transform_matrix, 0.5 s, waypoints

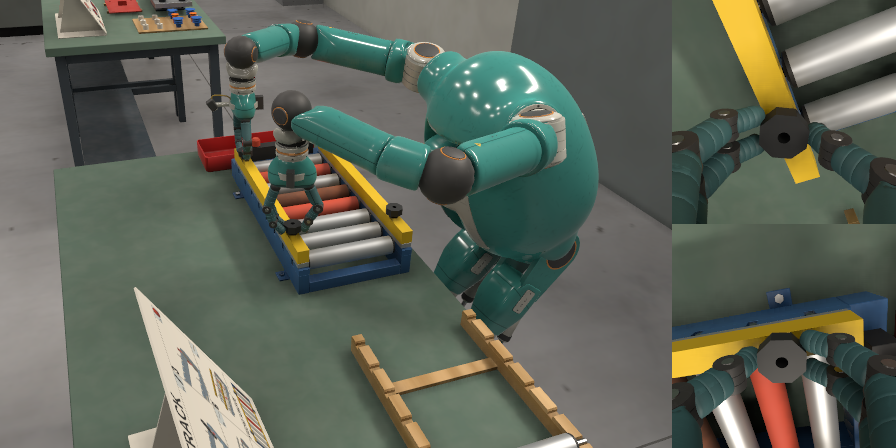R 560 -215 121, 0 0 -100, -14 -99 0, 28, tips 0 -25 146, 12 19 147, -12 20 147. L 564 147 121, -1 0 -100, -91 41 1, 27, tips 0 23 146, 12 -22 147, -12 -21 147. Base. Camera 927 1214 796, -34 -79 -51, -93 37 3
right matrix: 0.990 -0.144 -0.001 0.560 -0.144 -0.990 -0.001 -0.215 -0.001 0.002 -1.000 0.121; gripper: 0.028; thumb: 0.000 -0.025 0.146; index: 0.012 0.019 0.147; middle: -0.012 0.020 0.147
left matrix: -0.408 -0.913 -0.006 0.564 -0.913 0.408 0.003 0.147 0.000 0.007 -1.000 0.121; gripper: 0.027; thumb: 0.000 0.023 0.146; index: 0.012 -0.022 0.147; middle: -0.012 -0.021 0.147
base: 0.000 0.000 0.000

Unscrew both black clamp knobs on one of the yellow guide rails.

right matrix: 0.890 0.456 -0.001 0.560 0.456 -0.890 -0.002 -0.215 -0.002 0.001 -1.000 0.120; gripper: 0.010; thumb: 0.000 0.009 0.130; index: 0.012 -0.003 0.137; middle: -0.012 -0.002 0.137
left matrix: 0.200 -0.980 -0.004 0.565 -0.980 -0.200 0.005 0.147 -0.005 0.003 -1.000 0.120; gripper: 0.010; thumb: 0.000 -0.009 0.130; index: 0.012 0.004 0.136; middle: -0.012 0.002 0.137
